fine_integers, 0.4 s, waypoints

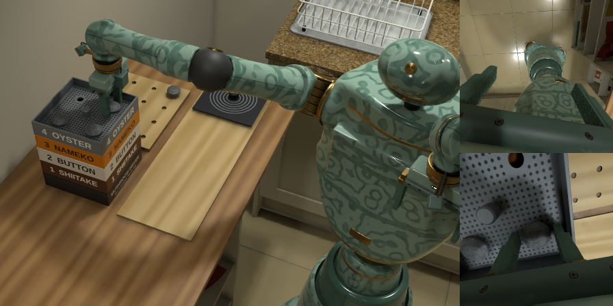R 346 -648 218, 0 0 -100, -96 -28 0, 49. L 309 162 377, 0 0 -100, 0 -100 0, 110. Base. Camera 1183 330 1327, -57 -41 -71, -62 78 5
34570,-64777,21780,25177,-18781,37,4867,30884,16199,37708,31392,44,-35,11000,0,0,0

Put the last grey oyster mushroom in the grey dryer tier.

34566,-64795,23225,25240,-18696,104,5345,30791,16242,37767,31400,41,-12,11000,-3,-7,5
